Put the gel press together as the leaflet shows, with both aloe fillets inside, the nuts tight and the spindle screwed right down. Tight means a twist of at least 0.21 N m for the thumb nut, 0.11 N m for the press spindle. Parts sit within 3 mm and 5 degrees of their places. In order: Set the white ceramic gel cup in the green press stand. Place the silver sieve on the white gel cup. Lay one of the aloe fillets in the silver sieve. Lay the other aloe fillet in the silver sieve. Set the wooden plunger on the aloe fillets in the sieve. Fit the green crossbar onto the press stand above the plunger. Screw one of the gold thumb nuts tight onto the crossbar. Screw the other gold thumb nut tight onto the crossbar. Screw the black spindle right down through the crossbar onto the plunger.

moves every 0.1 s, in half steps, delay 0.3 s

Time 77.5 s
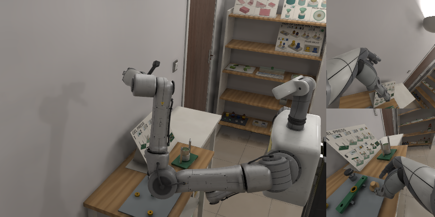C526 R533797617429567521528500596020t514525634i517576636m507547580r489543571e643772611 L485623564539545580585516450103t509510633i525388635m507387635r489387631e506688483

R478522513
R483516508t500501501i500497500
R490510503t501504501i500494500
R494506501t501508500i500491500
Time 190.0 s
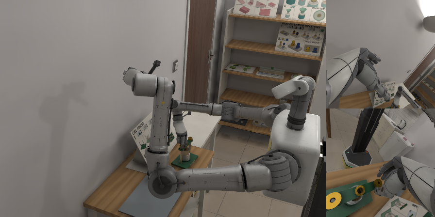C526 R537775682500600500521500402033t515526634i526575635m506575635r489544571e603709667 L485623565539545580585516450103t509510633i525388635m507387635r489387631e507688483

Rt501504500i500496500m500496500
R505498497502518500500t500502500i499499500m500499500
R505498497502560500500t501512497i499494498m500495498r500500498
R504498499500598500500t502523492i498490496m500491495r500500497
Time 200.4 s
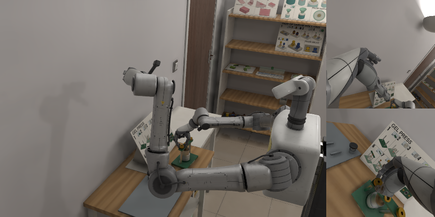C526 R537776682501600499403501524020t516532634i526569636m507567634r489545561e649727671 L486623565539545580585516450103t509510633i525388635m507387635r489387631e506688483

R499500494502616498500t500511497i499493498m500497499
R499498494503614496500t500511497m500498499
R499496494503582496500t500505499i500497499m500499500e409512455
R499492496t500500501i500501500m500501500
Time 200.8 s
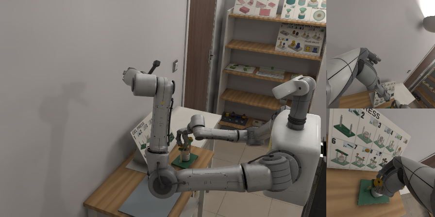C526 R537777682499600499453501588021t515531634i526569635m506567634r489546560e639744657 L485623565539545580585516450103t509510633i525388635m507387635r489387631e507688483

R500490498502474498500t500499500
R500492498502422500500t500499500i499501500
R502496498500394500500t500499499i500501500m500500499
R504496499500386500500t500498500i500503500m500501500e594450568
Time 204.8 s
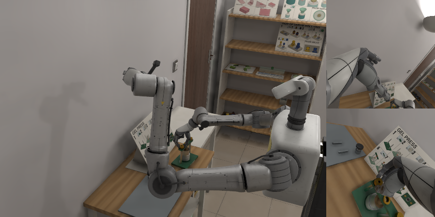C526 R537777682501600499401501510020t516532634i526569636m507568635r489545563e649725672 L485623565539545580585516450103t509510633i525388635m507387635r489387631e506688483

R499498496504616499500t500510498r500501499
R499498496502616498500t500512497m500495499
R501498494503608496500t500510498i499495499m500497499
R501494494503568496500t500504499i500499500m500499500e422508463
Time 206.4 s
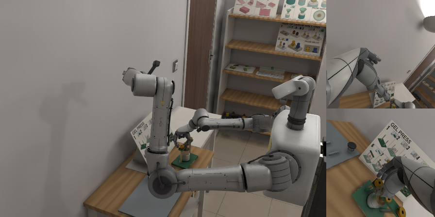C526 R537776681502600501400502508032t515526634i526575636m507575635r489545562e649730669 L485623565539545580585516450103t509510633i525388635m507387635r489387631e507688483

R499492496496386501500i499500500
R499492496496384501500r500500502
R499494494498384500500
R499494494498384498500
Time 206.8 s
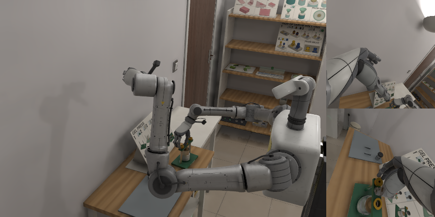C526 R537776682501600501425501434033t515526634i526575636m507575635r489543570e640716676 L485623565539545580585516450103t509510633i525388635m507387635r489387631e507688483

R499494492500388498500
R501492492500426498500
R503494494501470496500
hold
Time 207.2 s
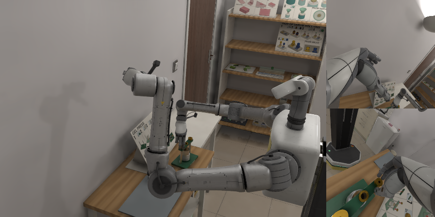C526 R537776682499600500498500400033t515526634i525575636m507576635r489543571e614712671 L485623565539545580585516450103t509510633i525388635m507387635r489387631e506688483

hold
hold
hold
R501502496t500503500i500496500m500498500
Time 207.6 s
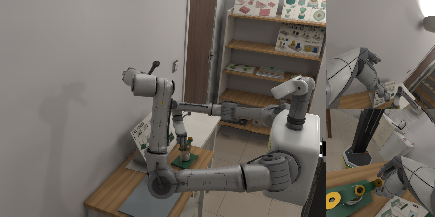C526 R537776682500600500521500402033t515526634i525575636m507576635r489543571e603709666 L485623564539545580585516450103t509510633i525388635m507387635r489387631e506688483

R503504496t501504500i500495500m500496500
R503502496502500502500t501504500i500495500m500496500
R503500496502508502500t501504500i500496500m500496500
R505498497500548500500t500501500m500496500
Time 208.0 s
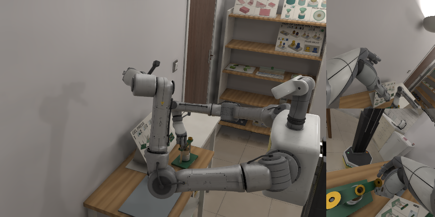C526 R537776682501600500521500402031t515527634i525573636m507575635r489543571e602709666 L485623565539545580585516450103t509510633i525388635m507387635r489387631e507688483

R504498499500590500500t501514496i499492498m500494498r500501499
R504498499500610502500t503530489i498486495m499488495r500500497e618528539
R504496499500614502500t504535485i498483493m499487493
R504496499500616502500t503530488i498485494m499490495r500500497
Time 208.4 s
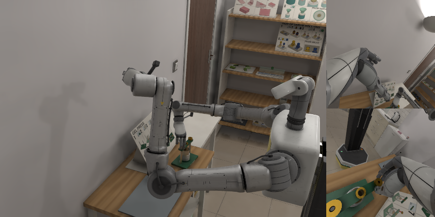C526 R537777682501600501498501400024t515529634i525569636m507569635r489543571e607711668 L485623564539545580585515450103t509510633i525388635m507387635r489387631e506688483

R503498496499616504500t502527490i498484495m500489496r500500497
R503496494499612504500t502524492m500490497r500500497
R503496494499610504500t501521493i497486496m500492498r500500497e570556477
R501498494501612504500t501517495i497489497m500494498r500501497
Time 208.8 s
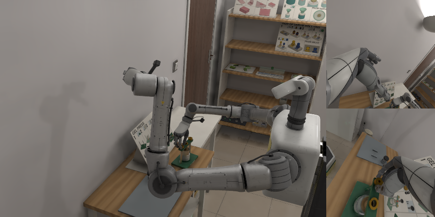C526 R537777682502600501425502433018t516534633i526569635m506567633r489543568e633716675 L485623565539545580585516450103t509510633i525388635m507387635r489387631e506688483

R501498494501614504500t500513497i498492498m501497499r500501497e516598444
R501498494502616502500t500509498i499493498m501499499r500501497
R499498494502616502500t500507498i499495498m501500499
R499498494504616501500t499505499i499495499m500499500r500501498
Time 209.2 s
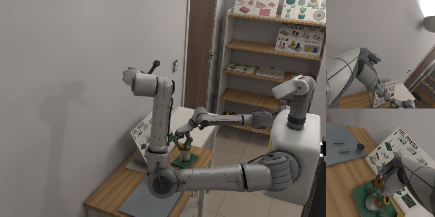C526 R537777682501600500400501508019t516532634i526569636m506567634r489544564e649725672 L485623565539545580585516450103t509510633i525388635m507387635r489387631e507687483

R499498496504616499500t500506499m500499500r500502499
R499498496502616498500t500510497i498493498m500497499r500501500
R499498496502610498500t500511497
R499494494502572498500t500504499i500498499m500499500e419508460
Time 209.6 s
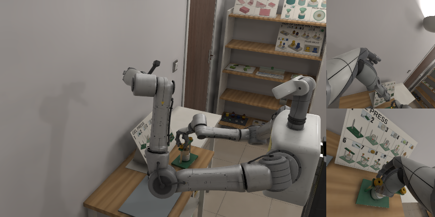C526 R537777682499600499439500579022t515531634i526569636m507568635r489545561e643743658 L485623565539545580585516450103t509510633i525388635m507387635r489387631e506688483

R501490496503524496500t500500501i501501500m500501500r500499500
R500490498502464498500t500499500i501501500m500501500
R500492498502416500500t500499500i500501500
R504496499500392500500t500499499i500502500m500501499e596464564
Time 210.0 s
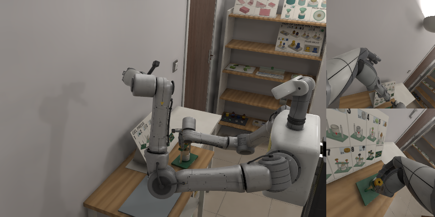C526 R537777682499600499497500600022t515531634i526569636m507569635r489546561e624750646 L485623564539545580585515450103t509510633i525388635m507387635r489387631e506688483

R504496499500386500500t500497500i500503500m500502500
R504498499498384500500t499496500i500505500m500504500
R502498498498384502500t500497500i500505500r500499503
R502496500497384504500t500499500r500499506
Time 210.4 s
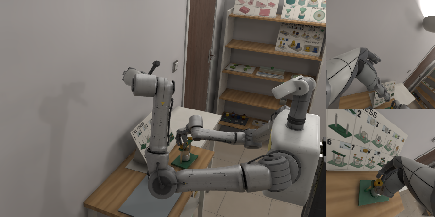C526 R537776681501600501441500581025t515529634i526570635m507571634r489545561e636747654 L485623564539545580585516450103t509510633i525388635m507387635r489387631e506688483

R502494500497384504500i499501500r500499506
R504496501496386501500r500499506
R502494502496386501500m500501501r500500504e442440528
R500492500496386501500r500500503
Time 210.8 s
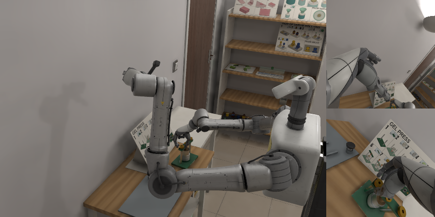C526 R537776681501600502401501510033t515526634i526576635m507574635r489544565e649731668 L485623565539545580585516450103t509510633i525388635m507387635r489387631e507688483

R499492496496384501500r500500502
R499492494498384500500
R499492494498384500500
R499494494498384498500
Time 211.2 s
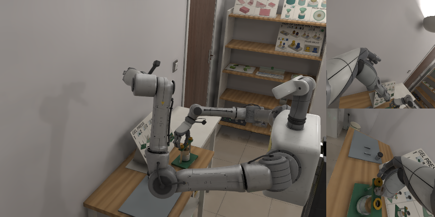C526 R537776682500600501425501434033t515526634i525575635m507575636r489544570e640718675 L485623565539545580585516450103t509510633i525388635m507387635r489387631e506688483

R501494494498388498500
R501492494500426498500
R503494494501470496500
R505496497
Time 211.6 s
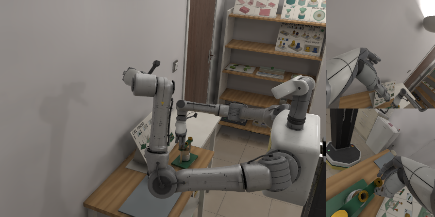C526 R537776682499600500499500400033t515526634i525575635m507575636r489543571e614713671 L485623565539545580585516450103t509510633i525388635m507387635r489387631e506688483

hold
Rt500501500i500498500m500498500
R503502496502500500500t501505500i500495500m500494500
R503504496i500495500
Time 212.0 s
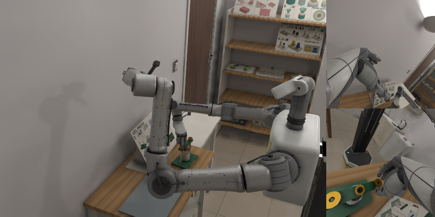C526 R537776682500600500521500402033t515526634i525575635m507575636r489543571e603710666 L485623564539545580585516450103t509510633i525388635m507387635r489387631e506688483

R505504497t501505500i500495500m500495500
R505500497500506500500i500498499m500498499
R503498496500542500500t501513496i499494498m500493497r500500498
R503498496500586500500t502524492i499489497m499489495r500500497e586518534
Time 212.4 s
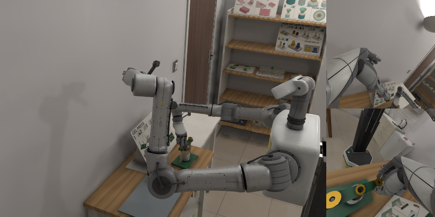C526 R537777682500600501521501402024t515530634i525571636m507570636r489543571e603710666 L485623565539545580585516450103t509510633i525388635m507387635r489387631e506688483

R506498499500610500500t502525491i498489497m499489495r500500497
R506498499500616502500t502524492i498488497m499490496r500500497
R506498497499616504500t502522493i498489497m500491497r500500497
R505498497501616504500t501520494r500500497
